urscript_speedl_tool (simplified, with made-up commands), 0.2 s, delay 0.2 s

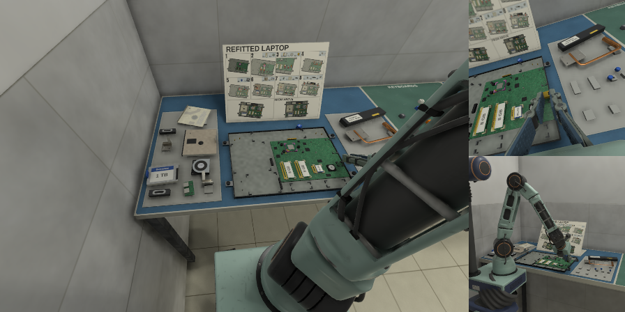R 374 485 369, -7 71 70, 100 0 9, 14. Base. Head -6 52. Camera 1398, 0 79 62, 100 0 0

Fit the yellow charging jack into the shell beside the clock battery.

speedl(in_tool([0.000, 0.000, 0.000, 0.00, 0.00, 0.00]), a=5)
rq_move(240)
set_base([0.000, -0.002, 0.00])
set_head([0.00, 0.00])
